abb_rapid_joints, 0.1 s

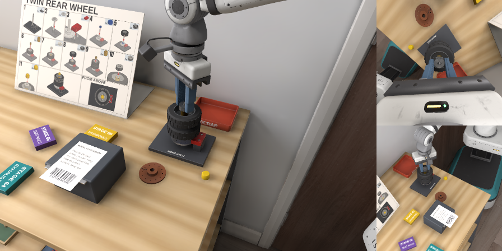R joints 20 33 79 0 68 116, 631 -205 137, 0 0 -100, 70 -71 0, 26. Torso joints 317. Camera 553 304 492, 10 -77 -63, -99 -17 4
MoveAbsJ [19.7,32.9,78.9,-0.2,68.4,115.8], vmax, fine, tool0;
g_MoveTo 26.3;
Set_torso [317.2];

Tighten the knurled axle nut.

MoveAbsJ [19.6,32.7,79.2,-0.2,67.9,143.4], vmax, fine, tool0;
g_MoveTo 0.0;
